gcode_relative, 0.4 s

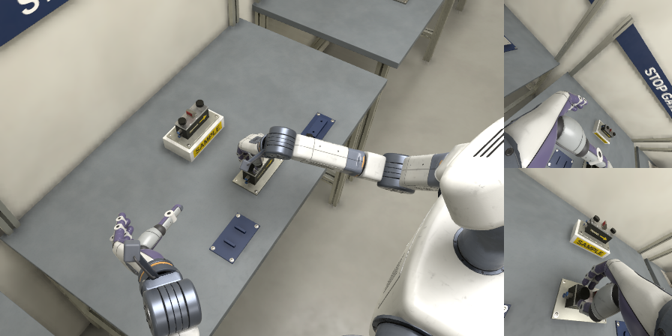R 603 -229 83, -1 -1 -100, 95 -30 0, 27, tips 15 26 124, 24 68 125, 5 68 125, -10 42 57, -22 41 52. L 554 181 443, 40 -88 -25, -79 -47 39, 96, tips 15 12 123, 21 -106 124, 4 -106 125, -13 -107 122, -28 -104 102. Camera 168 422 1175, 32 -48 -82, -84 -55 0

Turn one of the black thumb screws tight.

T1 G91 G1 X-0.2 Y1.0 Z0.0 A0.1 B0.1 C46.1 S27.7
T1 M100 (middle) 1.0 -0.4 0.0
T1 M100 (ring) 0.1 -1.0 4.9
T1 M100 (little) 0.8 -1.5 4.8
T2 G91 G1 X-0.1 Y0.0 Z0.0
